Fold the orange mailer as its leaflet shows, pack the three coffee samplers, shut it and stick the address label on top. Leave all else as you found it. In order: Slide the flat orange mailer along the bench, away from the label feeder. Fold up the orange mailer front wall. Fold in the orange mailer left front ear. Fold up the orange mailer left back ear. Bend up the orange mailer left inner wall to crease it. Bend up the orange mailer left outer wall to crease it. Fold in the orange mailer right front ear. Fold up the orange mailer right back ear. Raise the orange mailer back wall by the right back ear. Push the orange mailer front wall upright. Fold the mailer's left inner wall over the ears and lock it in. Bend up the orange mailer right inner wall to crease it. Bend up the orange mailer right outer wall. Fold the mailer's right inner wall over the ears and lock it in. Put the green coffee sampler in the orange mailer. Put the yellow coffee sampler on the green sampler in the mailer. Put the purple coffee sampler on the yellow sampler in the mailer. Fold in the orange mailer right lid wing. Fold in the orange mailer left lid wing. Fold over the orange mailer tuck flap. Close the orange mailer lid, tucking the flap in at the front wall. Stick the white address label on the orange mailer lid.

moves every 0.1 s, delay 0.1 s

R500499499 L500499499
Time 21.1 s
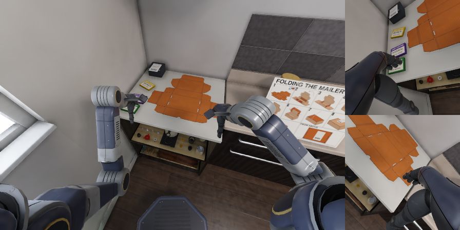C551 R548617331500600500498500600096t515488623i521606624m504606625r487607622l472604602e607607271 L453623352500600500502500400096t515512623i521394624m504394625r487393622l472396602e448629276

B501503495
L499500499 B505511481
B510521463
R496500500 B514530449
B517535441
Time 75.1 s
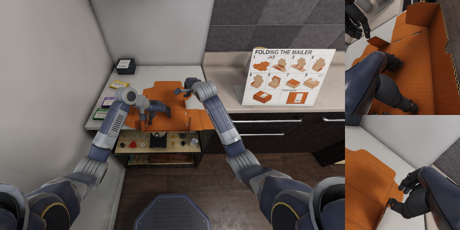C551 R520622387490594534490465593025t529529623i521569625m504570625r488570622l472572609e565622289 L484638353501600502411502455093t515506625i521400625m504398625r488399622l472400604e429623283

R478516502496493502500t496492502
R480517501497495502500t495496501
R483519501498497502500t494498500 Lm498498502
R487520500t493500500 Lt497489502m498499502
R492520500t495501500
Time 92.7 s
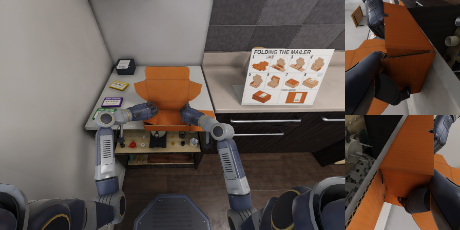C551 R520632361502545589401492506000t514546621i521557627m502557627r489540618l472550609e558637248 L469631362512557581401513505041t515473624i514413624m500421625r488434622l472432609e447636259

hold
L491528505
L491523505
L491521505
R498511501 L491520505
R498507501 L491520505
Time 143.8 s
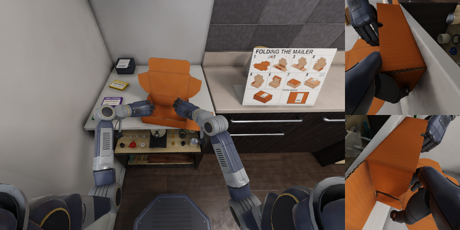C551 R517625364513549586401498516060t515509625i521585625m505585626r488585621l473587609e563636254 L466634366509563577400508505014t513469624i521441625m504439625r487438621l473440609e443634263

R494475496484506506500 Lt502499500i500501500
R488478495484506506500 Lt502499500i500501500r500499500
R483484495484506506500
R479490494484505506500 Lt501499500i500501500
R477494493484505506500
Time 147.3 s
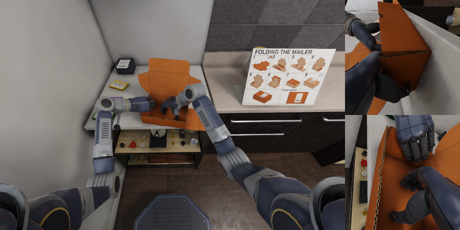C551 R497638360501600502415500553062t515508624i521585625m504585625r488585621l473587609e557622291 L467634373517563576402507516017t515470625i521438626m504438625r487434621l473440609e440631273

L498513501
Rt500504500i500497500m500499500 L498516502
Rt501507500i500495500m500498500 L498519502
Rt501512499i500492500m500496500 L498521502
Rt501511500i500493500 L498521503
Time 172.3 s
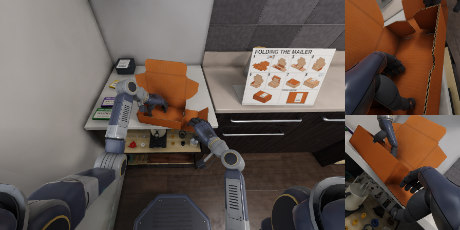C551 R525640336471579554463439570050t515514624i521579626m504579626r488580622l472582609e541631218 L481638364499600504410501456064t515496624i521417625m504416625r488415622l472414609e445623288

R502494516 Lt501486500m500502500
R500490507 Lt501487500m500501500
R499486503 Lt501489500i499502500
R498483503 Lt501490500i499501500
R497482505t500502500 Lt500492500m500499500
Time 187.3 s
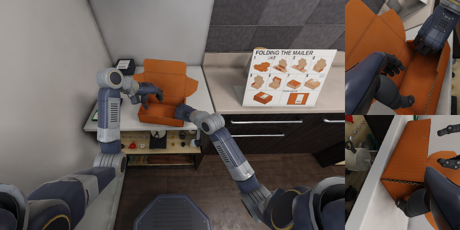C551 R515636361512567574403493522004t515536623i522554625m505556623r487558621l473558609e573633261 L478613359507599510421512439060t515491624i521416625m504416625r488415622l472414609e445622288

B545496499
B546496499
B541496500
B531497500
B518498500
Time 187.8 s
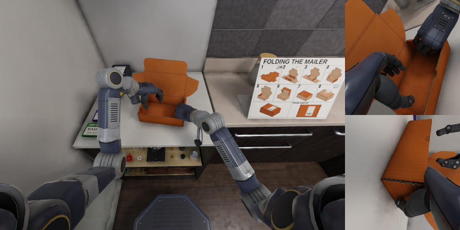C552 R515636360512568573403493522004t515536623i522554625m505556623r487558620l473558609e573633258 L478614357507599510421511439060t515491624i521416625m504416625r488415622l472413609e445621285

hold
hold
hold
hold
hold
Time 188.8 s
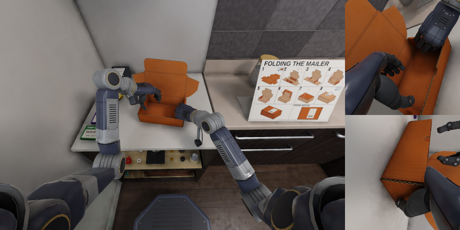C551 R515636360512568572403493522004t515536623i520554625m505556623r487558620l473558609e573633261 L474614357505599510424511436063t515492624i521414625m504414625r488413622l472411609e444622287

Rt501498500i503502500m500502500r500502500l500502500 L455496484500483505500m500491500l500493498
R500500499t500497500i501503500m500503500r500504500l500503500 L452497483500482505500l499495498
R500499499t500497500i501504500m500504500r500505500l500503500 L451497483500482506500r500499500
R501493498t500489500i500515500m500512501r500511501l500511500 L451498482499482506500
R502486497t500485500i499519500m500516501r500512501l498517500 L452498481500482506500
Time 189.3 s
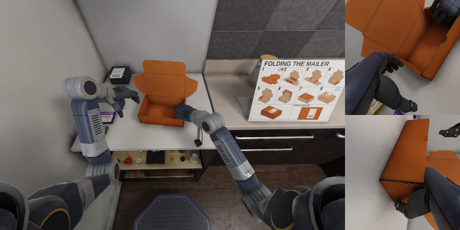C551 R515636360512568572403493522013t515531624i523558625m505561623r487563621l473562609e573633261 L448612348492599510448505415086t515504624i521403625m504403625r488403622l472402606e439625282

R501482493498499501500m499513501r500511501l499515500 L452499480500482506500
R500479490495499501500t500494501m499507501r500507500l500508500 L453500480499481506500
R499478489494499501500i499502500 L453501480499481505500
R499479489494499501500 L454504480500482505500
R500479491491502502500 L458514482500484506500
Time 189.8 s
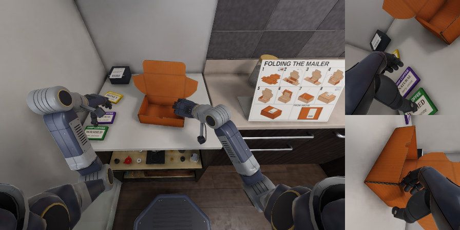C551 R515625356510573568402493521044t515517624i521576625m504576625r487577621l473579609e576630267 L421612337480598505481501402086t515504624i521403625m504403625r488402622l472401605e434628276

R499478493488504504500 L464524485500487505500
R500478494487506504500 L478526490500493503500
R501480494488507504500 L491522495
R506485493490509506500 L498513498
R512491492493512509500 L500504499500500500500
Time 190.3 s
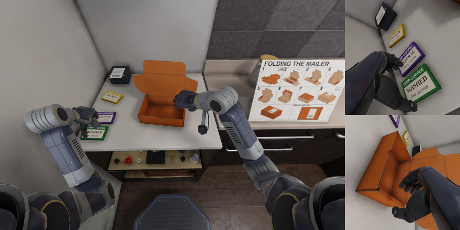C551 R516615352510586550406492532044t515517625i521576625m504576625r487577621l473579609e579622281 L408624332474597501496500400086t515504624i521403625m504403625r488402622l472401605e437633264

R515493492495513510500
R515493492495514510500
R515494492495514510500
R515495493495513510500
R515494493495513510500
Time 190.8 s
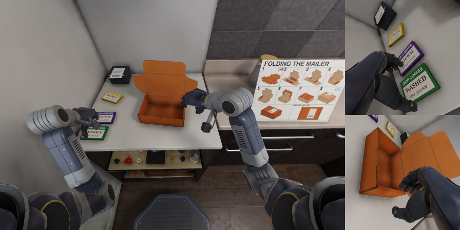C551 R523611347503592538420479556044t515517625i521576625m504576625r487577621l473579609e578625277 L408624332474597501496500400086t515504624i521403625m504403625r488402622l472401605e437634263

R515493492495514510500
R515494491495514509500
R515494492495513509500
R515494492495513510500
R515494492495514510500
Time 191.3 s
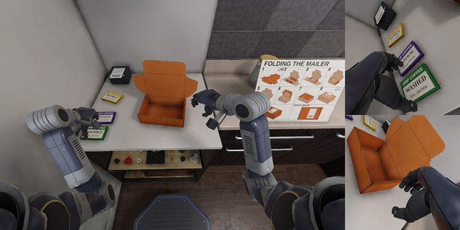C551 R531608343494595529442473577044t515517625i521576625m504576625r487577621l473579609e577628272 L408624332474597501496500400086t515504624i521403625m504403625r488402622l472401605e437634263

R515494492495514510500
R515494492495513510500e502501496
R515494491495513510500e503500496
R514494491495513509500
R511495493496510507500
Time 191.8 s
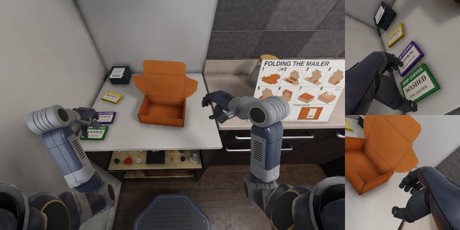C551 R539605338482596523470472591044t515517625i521576625m504576625r487577621l473579609e576629269 L408624332474597501496500400086t515504624i521403625m504403625r488402622l472401605e437634263

R508497496497507505500
R504498498
hold
R500500499500500500500
R500500499
hold
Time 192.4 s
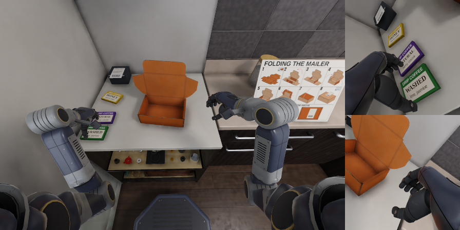C551 R542604337478595521480474594044t515517625i521576625m504576625r487577621l473579609e576630268 L408624332474597501496500400086t515504624i521403625m504403625r488402622l472401605e437634263

hold
R501499498
R501498497
L500499499
R500499498
hold
R500500499
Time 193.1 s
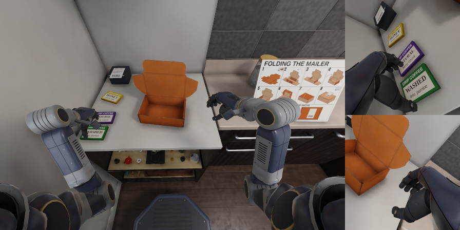C551 R542604336478595522480474594044t515517625i521576625m504576625r487577621l473579609e577629268 L408624332474597501496500400086t515504624i521403625m504403625r488402622l472401605e437634263

L500503499
L498516498500499500500
L497527498
L497524498
L499516498
L500512499
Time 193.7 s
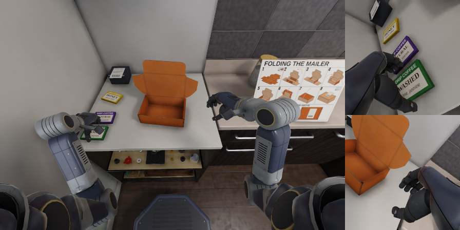C551 R542604336478595521480474594044t515517625i521576625m504576625r487577621l473579609e576630268 L407633331474597501497500400086t515504624i521403625m504403625r488402622l472401605e440636256

L501510500
L501506499
hold
hold
Lt500499500i500502500m500501500l500501500
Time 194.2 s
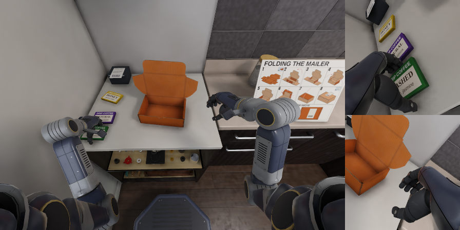C551 R542604336478595521480474594044t515517625i521576625m504576625r487577621l473579609e576630268 L407638331474597501497500400086t515504624i521403625m504403625r488402622l472401605e442637253

Lt500491500i500506500m500505500r500509500l500508503
Lt500490500i500506500r500510500l500508503
Lt500496500i500506500m500505500r500504500l500506503
Lt500496500i500505500m500505500r500503500
Lt500501500i500501500m500505500
Lt500490500i500505500m500501500r500505500l500503500
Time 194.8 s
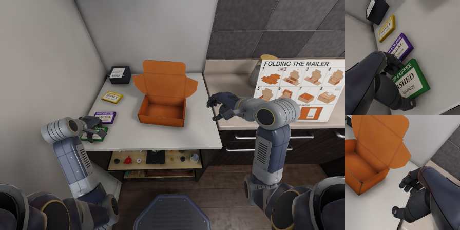C551 R542604336478595521480474594044t515517625i521576625m504576625r487577621l473579609e576630268 L407638331474597501497500400073t515497624i521410625m504409625r488410622l472410609e442637253

Lt501474499i499513501m500504500r500503500
Lt502460494i499520499m500508499
Lt502464494m500510499
Lt502468495i500522499m501512499r500502500l500501500
L500492500t502472496i500520499r500504500
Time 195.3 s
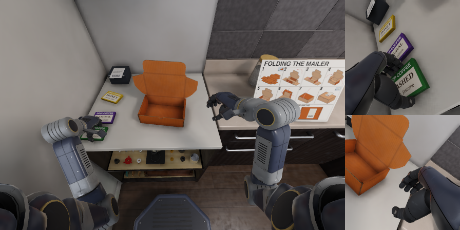C551 R542604336478595521480474594044t515517625i521576625m504576625r487577621l473579609e576630268 L407638331474597501497500400068t515492625i521409625m504408625r488414622l472413609e442637253

L500481500t501477498i500517500m501510500
L500467499t501482499i499514500m500507500r500503500
L500456499t501485499i499512500m500506500r500499500
L508454503t501486499i499511500
L519459507500501500500t501482499i499514500m500507499
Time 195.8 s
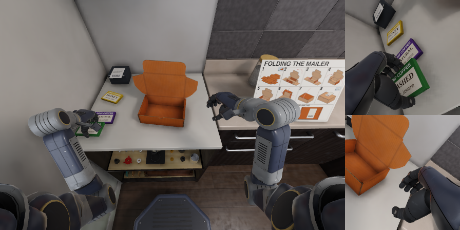C551 R542604336478595521480474594044t515517625i521576625m504576625r487577621l473579609e576630268 L407624331474597501497500400069t515493625i521410625m504409625r488418622l472414609e437634263

L531472511t501480499
L540486515500502500500r500501500
L545495518t501481499
L546499518500501500500
L546500517500502500500
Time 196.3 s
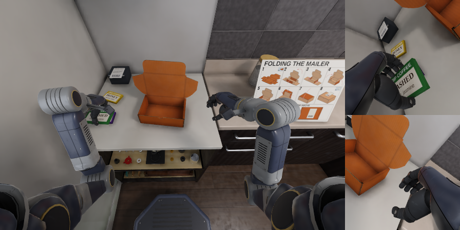C551 R542604336478595521480474594044t515517625i521576625m504576625r487577621l473579609e576630268 L425612339474597501495500400069t515494625i521410625m504409625r488417622l472414609e436628276

L546500517
L547500517500502500500
L547500516
L547501514501502499500
L547502513501502499500
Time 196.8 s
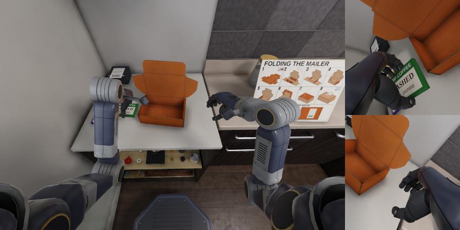C551 R542604336478595521480474594044t515517625i521576625m504576625r487577621l473579609e576630268 L450612349474596501492499400069t515494625i521410625m504409625r488418622l472414609e444625283

L547502512
L547502512500502500500
L547502512
L547502513501502500500
L540501511
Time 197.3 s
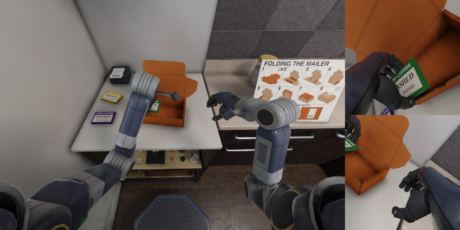C551 R542604336478595521480474594044t515517625i521576625m504576625r487577621l473579609e576630268 L477614356474597502489499401069t515494625i521410625m504409625r488418622l472414609e454620289

L529501507
L516500503500500499500
L506499501
hold
hold
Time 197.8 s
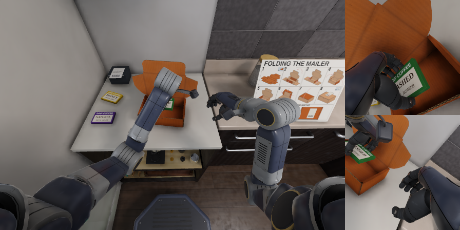C551 R542604336478595521480474594044t515517625i521576625m504576625r487577621l473579609e576630268 L491614360474597503488500401069t515494625i521410625m504409625r488418622l472414609e460616292

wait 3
L498500499
hold
hold
L499500499
L499507499
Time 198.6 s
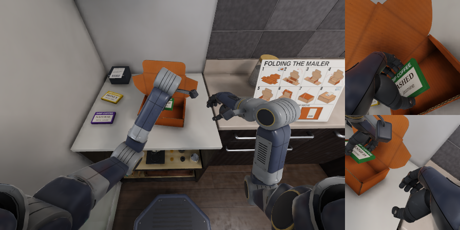C551 R542604336478595521480474594044t515517625i521576625m504576625r487577621l473579609e576630268 L491614360474597503488500401069t515494625i521410625m504409625r488418622l472414609e460617292

L499515500t500481499i500513500r500499500
L499524501
L500530501
L500532501
L500531501r500501500
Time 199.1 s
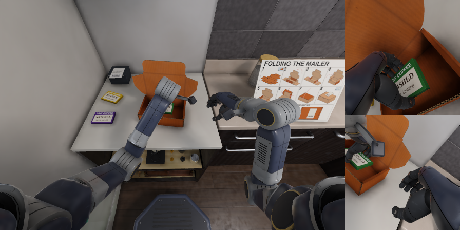C551 R542604336478595521480474594044t515517625i521576625m504576625r487577621l473579609e576630268 L491625361474597503488500401069t515494625i521410625m504409625r488417622l472414609e458621287

L499522500
L499513499
L500508499
L500507499
L500504499
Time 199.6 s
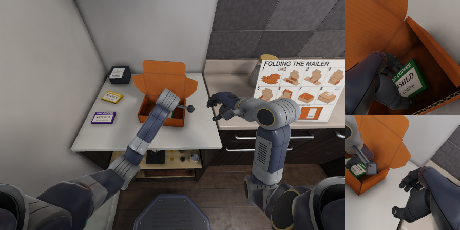C551 R542604336478595521480474594044t515517625i521576625m504576625r487577621l473579609e576630268 L491636361474597503488500401069t515494625i521410625m504409625r488418622l472414609e456625282

L499501500
hold
Lt501481499r500499500
Lt501486499i500509500m500505500
Lt500495500i500503500m500502500
Lt500501500i500499500m500499500l500499500
Lt500502500i500498500m500498500r500498500l500498500
Lt500503500i500497500m500496500r500496500
Lt500503500i500496500m500496500r500494500l500496500
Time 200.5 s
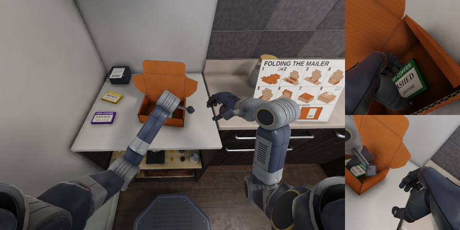C551 R542604336478595521480474594044t515517625i521576625m504576625r487577621l473579609e576630268 L491637362474597503488500401074t515497624i522408625m504408625r488417622l472412609e456625282

Lt500507500i500494500m500495500r500488500l500490497
Li500496500m500497500r500484500
Lr500490500
Li499500500r500497500
hold
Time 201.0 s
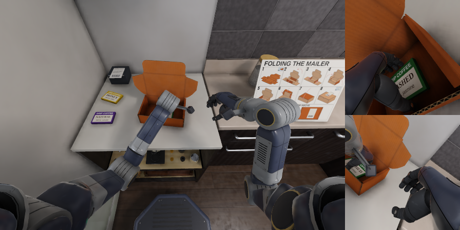C551 R542604336478595521480474594044t515517625i521576625m504576625r487577621l473579609e576630268 L490637362474597503488500401087t515504624i521403625m504403625r488402622l472402606e456625282

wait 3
L500496498
L499477496
L499457495
L499449494
L496452494
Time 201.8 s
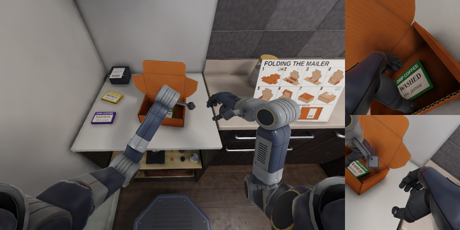C551 R542604336478595521480474594044t515517625i521576625m504576625r487577621l473579609e576630268 L490627361474597503488500401087t515504624i521403625m504403625r488402622l472402606e458623286

L478469497500502500500
L458488501500503500500e479502502
L449497502500503500500
L449497502500504500500
L450497502500504500500
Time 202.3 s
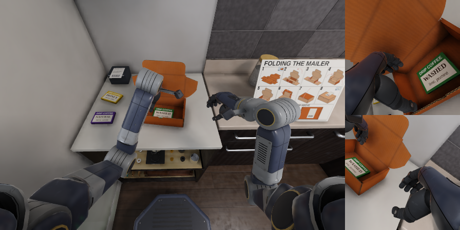C551 R542604336478595521480474594044t515517625i521576625m504576625r487577621l473579609e576630268 L475613360475597504484500401087t515504624i521403625m504403625r488402622l472402606e452620290

L451497503500504500500
L452497507500504500500
L452498512500503500500
L455498520500503500500
L459498526500504500500
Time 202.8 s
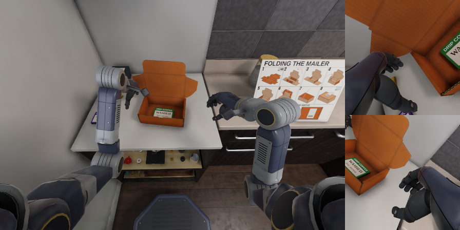C551 R542604336478595522480474594044t515517625i521576625m504576625r487577621l473579609e576630268 L449612364475597506477500403087t515504624i521403625m504403625r488402622l472402606e442621289

L463499531500504501500
L466499535501503501500
L466499536501503500500
L465499534501504500500
L463499530501504500500
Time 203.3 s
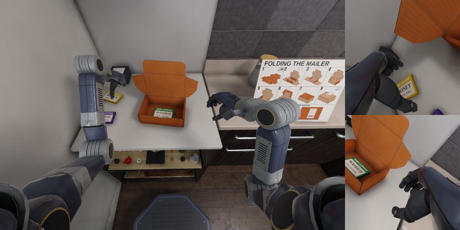C551 R542604336478595522480474594044t515517625i521576625m504576625r487577621l473579609e576630268 L428612382475597507470499405087t515504624i521403625m504403625r488402622l472402606e433611297

L461502526501503500500
L465514520501503500500
L471525514
L483527507
L494523502
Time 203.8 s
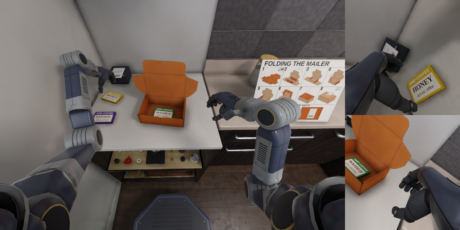C551 R542604336478595522480474594044t515517625i521576625m504576625r487577621l473579609e577630268 L408618395476597509464500407087t515504624i521403625m504403625r488402622l472402606e426602301

L500513500
hold
L501499499
hold
L501500499500501500500
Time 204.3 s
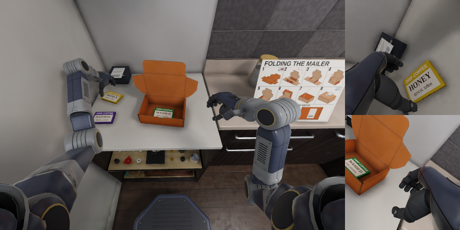C551 R542604336478595521480474594044t515517625i521576625m504576625r487577621l473579609e577630268 L407624396476597509464500407087t515504624i521403625m504403625r488402622l472402606e426604300

hold
L501507499
L501522499
L501529498
L501521498
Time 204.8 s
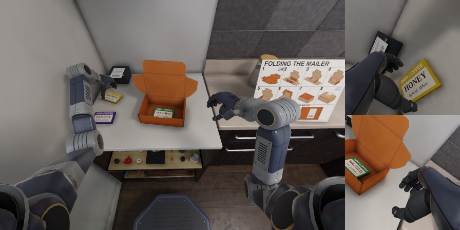C551 R542604336478595521480474594044t515517625i521576625m504576625r487577621l473579609e577629268 L407631396476597509463500407087t515504624i521403625m504403625r488402622l472402606e426606299

L501513499
L500511499
L500508499
L500503499
hold
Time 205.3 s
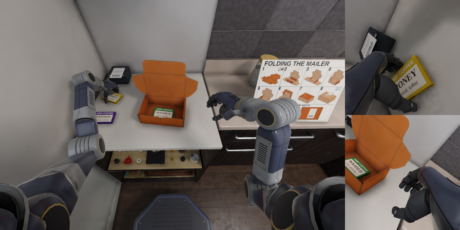C551 R542604336478595521480474594044t515517625i521576625m504576625r487577621l473579609e577630268 L407638396476597509463500407087t515504624i521403625m504403625r488402622l472402606e427609297

hold
hold
hold
L501499499
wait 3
Lt500491500i500506500m500509500r500508500l500507503
Lt500489500m500510500r500511500l500508503
Lt500496500i500506500m500505500r500504500l500504502
Li500506500r500504500l500503501
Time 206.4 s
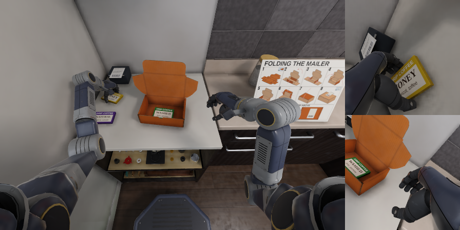C551 R542604336478595521480474594044t515517625i521576625m504576625r487577621l473579609e577630268 L407638396476597509463500407074t515497625i521407625m504409625r488409622l472408608e427609297

Lt500486500i500507501m500504500r500504500l500503501
Lt502469497i500514500m500509499
Lt503456493i500520500m500512499
Lt503462494i500521499
Lt502466495m500513499r500502500l500503500
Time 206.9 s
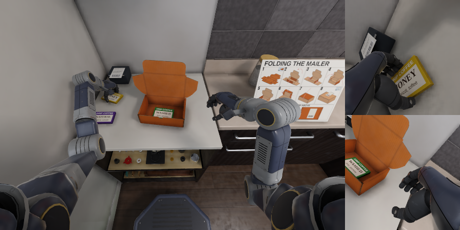C551 R542604336478595521480474594044t515517625i521576625m504576625r487577621l473579609e577630268 L407638396476597509463500407068t515493625i521410625m504410625r488414622l473412609e427609297

Lt501472496i499519499
L501493499t501476497i499516500m500512499r500502500
L501481499t500478498i500514500m500511499
L501466499t500480498i500513500m501509499
L501454499t500481499
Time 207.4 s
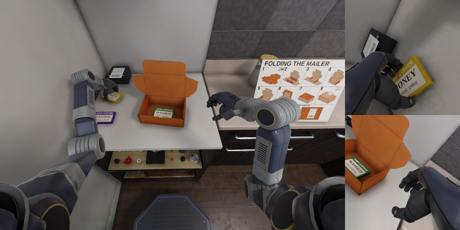C551 R542604336478595521480474594044t515517625i521576625m504576625r487577621l473579609e577629268 L408634396476597510464500407068t515493625i521410626m504410625r488416622l473415609e427608297

L507452495500499500500t500482499i500512500
L519458490500497500500t500482499m500508499
L532471483500496500500t500481499
L540486476499496500500t500480499
L542497470499496500500
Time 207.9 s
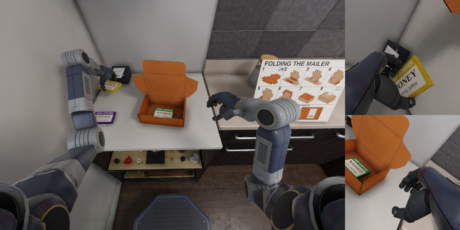C551 R542604336478595521480474594044t515517625i521576625m504576625r487577621l473579609e577630268 L416612392476597509467501406069t515494625i521411625m504410625r488416622l473415609e429604301

L540500466500496500500
L537501462500496500500
L535501460499496500500
L536501462499496500500
L539501466499496500500
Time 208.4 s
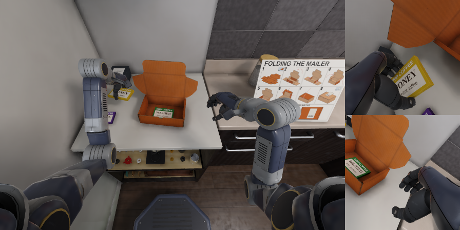C551 R542604336478595521480474594044t515517625i521576625m504576625r487577621l473579609e576629268 L437612373475596507474501403069t515494625i521411625m504410625r488416622l473415609e437617292

L544501474499496500500
L549502484499496500500
L551503491499496500500
L552503495499496500500
L552502497500497500500
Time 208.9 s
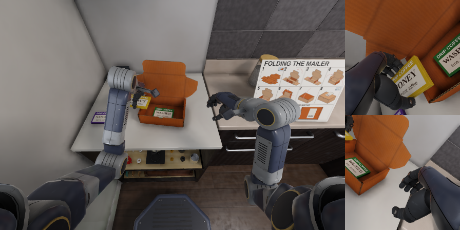C551 R542604336478595521480474594044t515517625i521576625m504576625r487577621l473579609e576629268 L461613361474596505482500402069t515494625i521411625m504410625r488416622l473415609e447621289

L552502498500497500500
L545502498500497499500
L533502498
L519501498
L507500498
